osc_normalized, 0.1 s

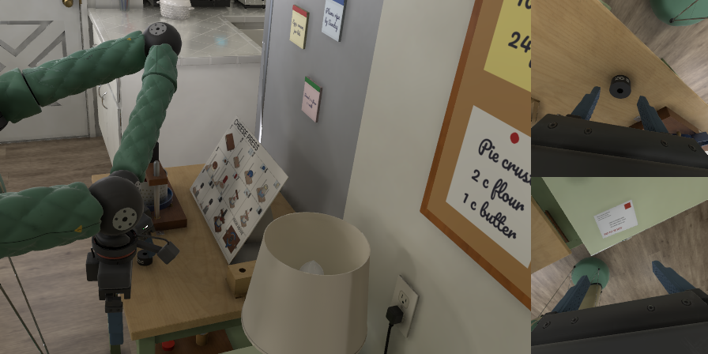R 497 -549 303, 0 0 -100, 0 -100 0, 110. L 520 -32 56, 21 15 -97, -59 80 0, 66. Base. Camera 564 -1275 968, 19 86 -48, 98 -17 9

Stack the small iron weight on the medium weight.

[0.000, 0.000, 0.000, 0.000, 0.000, 0.000, -1.00, 0.011, 0.013, -0.070, 0.000, 0.000, 0.000, -0.20, 0.000, 0.000, 0.000]
